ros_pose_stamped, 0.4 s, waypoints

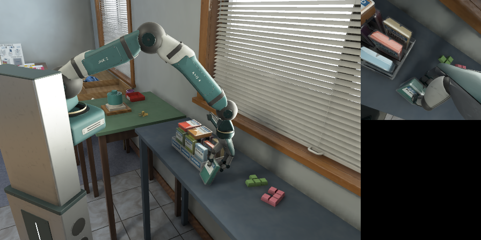R 265 -496 79, -37 46 -81, 50 -64 -58, 19, tips 16 32 123, 21 66 125, 5 66 125. Base. Camera -582 -727 643, 84 37 -39, 41 -91 2
pose: {position: {x: 0.2648, y: -0.4959, z: 0.0790}, orientation: {x: -0.899, y: -0.311, z: 0.104, w: 0.289}}
gripper: {position: 0.0193}
thumb: {thumb_x: 0.0155, thumb_y: 0.0317, thumb_z: 0.1232}
index: {index_x: 0.0212, index_y: 0.0655, index_z: 0.1248}
middle: {middle_x: 0.0045, middle_y: 0.0664, middle_z: 0.1248}
base: {forward: 0.0000, left: 0.0000, turn_left: 0.000}

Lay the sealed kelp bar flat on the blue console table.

pose: {position: {x: 0.2714, y: -0.5029, z: 0.0700}, orientation: {x: -0.899, y: -0.310, z: 0.103, w: 0.291}}
gripper: {position: 0.0240}
thumb: {thumb_x: 0.0149, thumb_y: 0.0280, thumb_z: 0.1234}
index: {index_x: 0.0209, index_y: 0.0688, index_z: 0.1248}
middle: {middle_x: 0.0044, middle_y: 0.0704, middle_z: 0.1247}
